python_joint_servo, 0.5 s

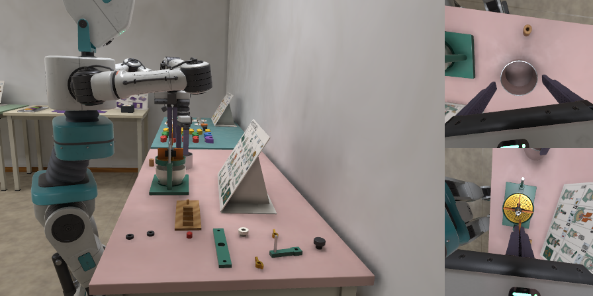R joints 98 31 -84 119 -79 96 20, 350 -88 223, 0 -1 -100, 93 -36 0, 3. L joints 103 36 -120 92 101 -68 46, 496 201 91, 0 0 -100, 10 99 0, 128. Torso joints 385. Base. Camera -62 -1310 474, 45 87 -23, 89 -45 4
right.servo_j([1.706, 0.544, -1.464, 2.077, -1.386, 1.673, 0.341])
right.gripper.move(0.003)
left.servo_j([1.805, 0.621, -2.099, 1.611, 1.760, -1.181, 0.799])
left.gripper.move(0.128)
torso.move(0.385)
base.move(0.000, 0.000, 0.000)

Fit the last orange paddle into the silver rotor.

right.servo_j([1.671, 0.511, -1.489, 2.085, -1.430, 1.636, 0.373])
right.gripper.move(0.000)
left.servo_j([1.805, 0.622, -2.098, 1.611, 1.760, -1.180, 0.798])
